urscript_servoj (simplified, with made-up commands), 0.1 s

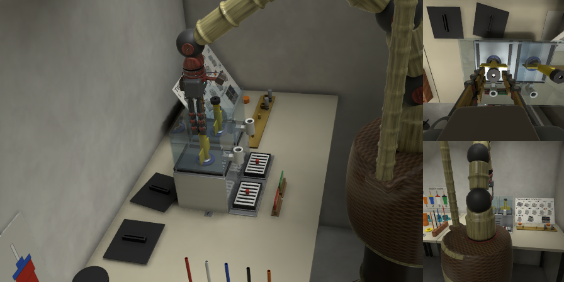R joints -45 20 26 78 0 55 2, 478 456 299, 0 1 -100, 68 -73 0, 42. Torso joints 341. Base. Camera -666 1104 1164, 70 -42 -58, -57 -82 -10
servoj([-0.7914, 0.3473, 0.4561, 1.3682, 0.0062, 0.9596, 0.0395])
rq_move(173)
set_torso([0.341])
set_base([0.000, 0.000, 0.0000])

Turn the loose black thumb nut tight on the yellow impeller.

servoj([-0.7912, 0.3514, 0.4545, 1.3637, 0.0068, 0.9658, -0.4007])
rq_move(200)
